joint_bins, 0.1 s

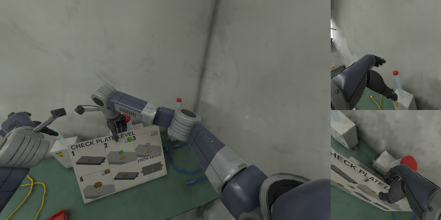R joints -10 85 -68 48 62 -95 51, 550 88 251, -42 -1 -91, 91 2 -42, 41, tips 15 19 125, 21 74 125, 4 76 125, -12 76 122, -28 78 109. L joints 55 61 -64 117 -2 -91 78, 562 330 389, 67 14 -73, -47 -67 -57, 96, tips 15 12 123, 21 -106 124, 4 -106 125, -13 -107 122, -28 -104 102. Torso joints 629. Base. Camera 117 -24 704, 76 -24 -61, -30 -95 0

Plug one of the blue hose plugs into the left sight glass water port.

128 128 128 128 128 128 128 88 128 131 128 128 127 128 128 126 128 128 126 128 128 126 128 128 128 128 128 128 128 128 255 128 128 128 128 128 128 128 128 128 128 128 128 128 128 128 128 128 128 128
